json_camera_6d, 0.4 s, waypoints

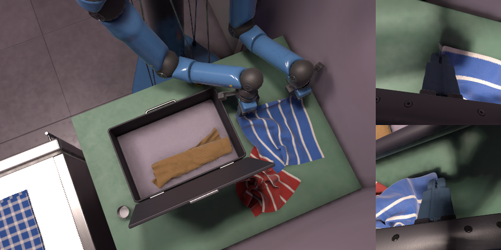R 204 -47 1332, -1 45 89, -26 -86 43, 1. L 422 -122 1364, 21 25 95, 41 86 -32, 3. Base. Camera 1339, 0 -22 -97
{"right": {"position": [0.204, -0.047, 1.332], "rotation": [-0.965, 0.228, -0.126, -0.260, -0.864, 0.431], "gripper": 0.001}, "left": {"position": [0.422, -0.122, 1.364], "rotation": [0.888, -0.452, -0.083, 0.407, 0.857, -0.316], "gripper": 0.003}, "base": [0.000, 0.000, 0.000]}

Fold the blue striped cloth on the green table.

{"right": {"position": [0.202, -0.043, 1.331], "rotation": [-0.956, 0.261, -0.133, -0.293, -0.855, 0.428], "gripper": 0.000}, "left": {"position": [0.426, -0.131, 1.351], "rotation": [0.885, -0.449, -0.123, 0.379, 0.848, -0.370], "gripper": 0.000}, "base": [0.000, 0.000, 0.000]}
